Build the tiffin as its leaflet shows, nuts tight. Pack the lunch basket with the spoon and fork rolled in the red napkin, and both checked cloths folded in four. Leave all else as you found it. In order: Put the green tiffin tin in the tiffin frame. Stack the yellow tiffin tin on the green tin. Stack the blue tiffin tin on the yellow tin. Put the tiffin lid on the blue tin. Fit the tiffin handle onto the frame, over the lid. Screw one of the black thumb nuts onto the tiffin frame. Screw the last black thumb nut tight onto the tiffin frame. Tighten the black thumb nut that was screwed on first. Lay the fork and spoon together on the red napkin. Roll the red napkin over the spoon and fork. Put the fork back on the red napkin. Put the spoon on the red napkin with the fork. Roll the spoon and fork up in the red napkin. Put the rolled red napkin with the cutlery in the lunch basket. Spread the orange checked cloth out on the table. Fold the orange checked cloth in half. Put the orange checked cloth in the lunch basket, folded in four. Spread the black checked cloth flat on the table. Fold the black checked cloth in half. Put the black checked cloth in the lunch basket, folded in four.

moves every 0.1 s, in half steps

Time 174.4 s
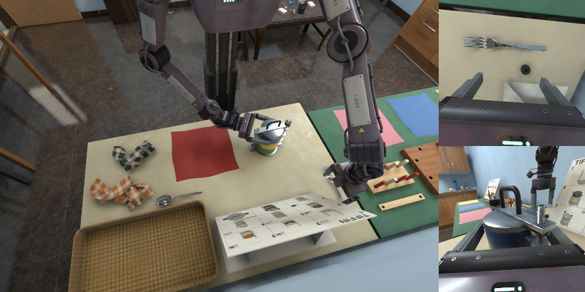C560 R557685368595500469469500405109e439630417 L610698309500600500523500403110e587591374

Re480534510 L497534504e497540499
Re482532509 L498532505e497540499
Re485530505 L498532505e498538501
Re487528504 L498528505e498534501
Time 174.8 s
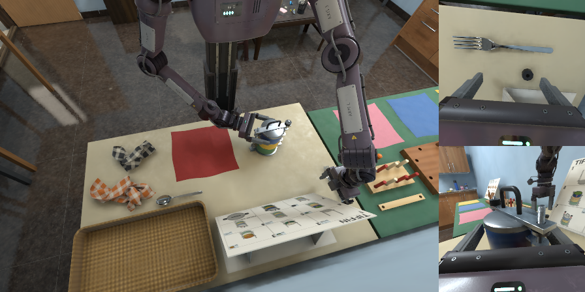C560 R557684368595500469469500405109e435637419 L610706309500600500523500403110e587599374

R498500501e490524503 L498524505e498530501
Re495518503 L498516505e498522501
L496510506e498516501
R499500503 L498504505
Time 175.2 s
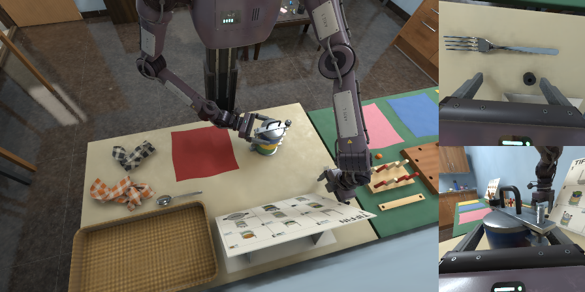C560 R556685368595500469469500405109e433641420 L610711309500600500523500403110e587604374

hold
hold
hold
L498502505
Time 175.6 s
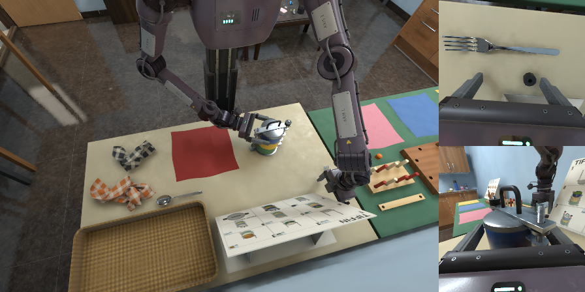C560 R556685368595500469469500405109e433641420 L610711309500600500523500403110e587604374

L498506505499500498500
L496508506e497508504
L498508505e499506503
L498504505
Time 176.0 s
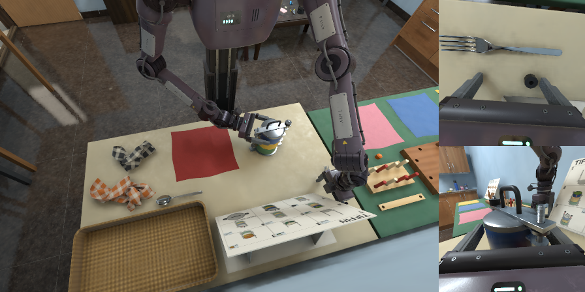C560 R556685368595500469469500405109e433642420 L610714309500600500523500403110e586606375

hold
hold
L498496505500500500460
L498496505500500500460
L498496505500500500460
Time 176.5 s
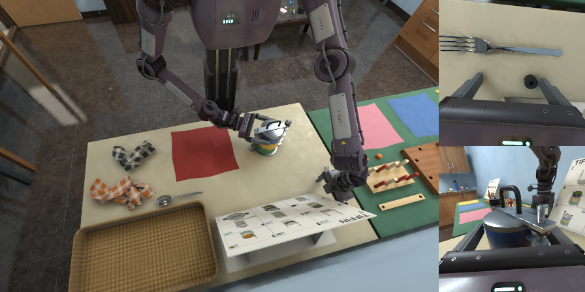C560 R556685368595500469469500405109e433642420 L610714309500600500523500403110e586606375

hold
hold
L498496505500500500460
L498496505500500500460
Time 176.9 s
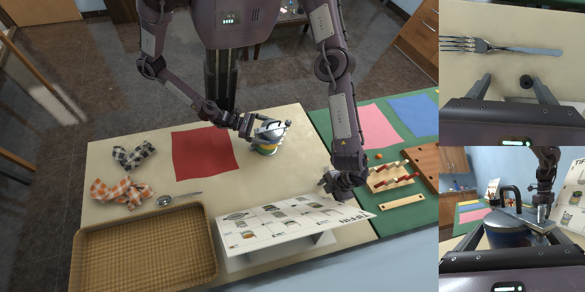C560 R556685368595500469469500405109e433642420 L610714309500600500523500403073e586606375

L498496505498500501460
L498496505498500501460
L498496505499500498460
L498496505499500498470
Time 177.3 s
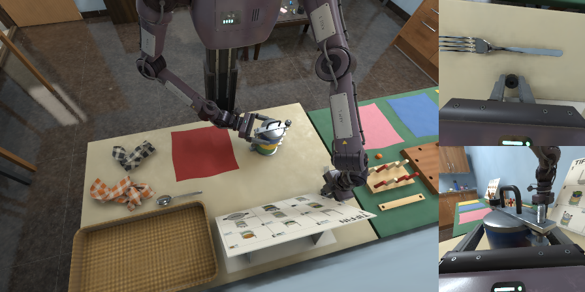C560 R557685368595500469469500405109e433642420 L610714309500600500523500403024e587606375

L497496504500500500500
hold
hold
hold
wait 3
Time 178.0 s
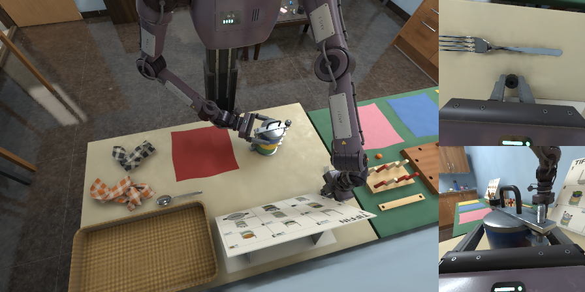C560 R556685368595500469469500405109e433642420 L610714309500600500523500403023e586606375

L498492505
R498500501e506492495 L498486505e500490500
Re512484492 L500478504e496484502
R499500503e513480491 L498472505e496478502
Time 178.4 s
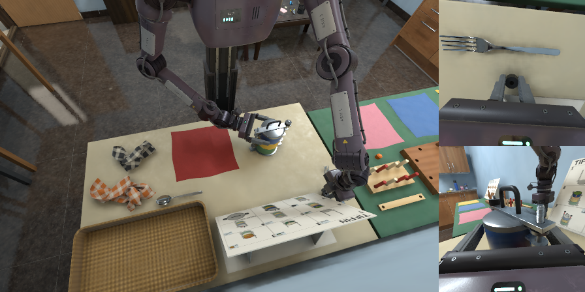C560 R556685368595500469469500405109e434640420 L610712309500600500523500403023e586603375

Re515476490 L496466506e498474501
Re520472490 L498462505e498468501
Re523470488 L498458505e496466502
Re522468487 L499458507e496464502
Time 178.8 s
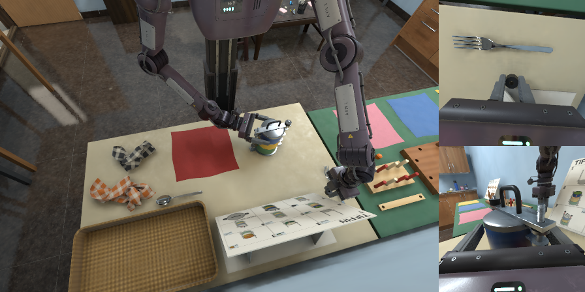C560 R556685368595500469469500405109e438633418 L610704309500600500523500403023e586596375

Re524468486 L499458507e498464501
Re524468486 L496460506e498464501
Re524472486 L496462506e498468501
Re521474488 L498466505e498472501
